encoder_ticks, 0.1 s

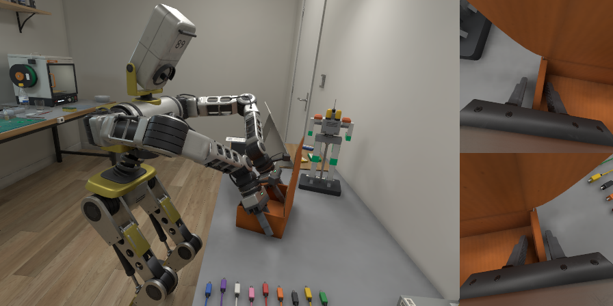R joints 100 23 -122 96 -123 65 -93, 553 -123 24, 57 -16 -81, -3 -98 17, 37. L joints 98 21 -119 94 -124 64 -97, 559 102 26, 58 11 -81, -3 -99 -16, 37. Torso joints 310. Base. Camera 637 -805 488, -30 90 -33, 94 34 6
3189,2305,662,3144,647,2782,988,37,3168,2292,696,3121,640,2773,947,37,310,0,0,2048

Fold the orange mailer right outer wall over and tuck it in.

3192,2355,671,3181,614,2737,1015,37,3167,2323,705,3149,613,2740,980,37,308,0,0,2048
